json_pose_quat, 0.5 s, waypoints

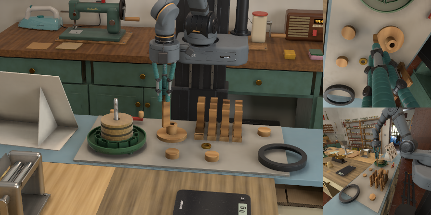R 535 -97 194, 0 0 -100, -46 -89 0, 14. Camera 2239 97 894, -91 -11 -40, -12 99 1
{"arm": {"position": [0.535, -0.097, 0.194], "rotation": [0.001, 0.972, -0.236, 0.000], "gripper": 0.014}}

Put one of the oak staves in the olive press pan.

{"arm": {"position": [0.584, -0.181, 0.195], "rotation": [0.002, 1.000, -0.022, 0.002], "gripper": 0.009}}
